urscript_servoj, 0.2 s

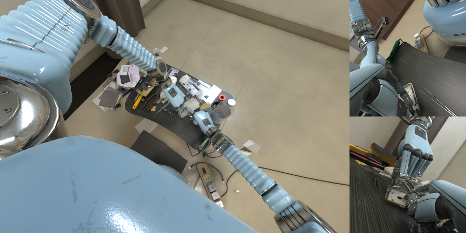R joints 49 39 -61 89 -2 -8 44, 534 64 272, 4 24 -97, 60 77 21, 0, tips 34 119 86, 32 167 127, 6 63 69, -9 58 62, -21 58 56. L joints 95 68 -112 89 -31 27 60, 537 180 307, 19 18 -96, 27 93 23, 0, tips 18 -75 126, 17 -105 127, 6 -68 81, -9 -63 72, -21 -61 63. Torso joints 14. Camera 276 29 925, 31 19 -93, 52 -86 0
servoj([0.8568, 0.6756, -1.0638, 1.5580, -0.0328, -0.1413, 0.7746]) # right
rq_move(255) # right
set_thumb([0.034, 0.119, 0.086]) # right
set_index([0.032, 0.167, 0.127]) # right
set_middle([0.006, 0.063, 0.069]) # right
set_ring([-0.009, 0.058, 0.062]) # right
set_little([-0.021, 0.058, 0.056]) # right
servoj([1.6562, 1.1941, -1.9541, 1.5582, -0.5446, 0.4790, 1.0435]) # left
rq_move(255) # left
set_thumb([0.018, -0.075, 0.126]) # left
set_index([0.017, -0.105, 0.127]) # left
set_middle([0.006, -0.068, 0.081]) # left
set_ring([-0.009, -0.063, 0.072]) # left
set_little([-0.021, -0.061, 0.063]) # left
set_torso([0.014])

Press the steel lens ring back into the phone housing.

servoj([0.8930, 0.6802, -1.1134, 1.5496, -0.0044, -0.2084, 0.7826]) # right
set_index([0.029, 0.148, 0.136]) # right
set_ring([-0.010, 0.058, 0.063]) # right
set_little([-0.020, 0.058, 0.056]) # right
servoj([1.6386, 1.1816, -1.9421, 1.5339, -0.5380, 0.4854, 1.0301]) # left
rq_move(254) # left
set_thumb([0.016, -0.075, 0.126]) # left
set_index([0.016, -0.103, 0.127]) # left
set_middle([0.007, -0.069, 0.082]) # left
set_ring([-0.010, -0.063, 0.072]) # left
set_little([-0.020, -0.061, 0.063]) # left
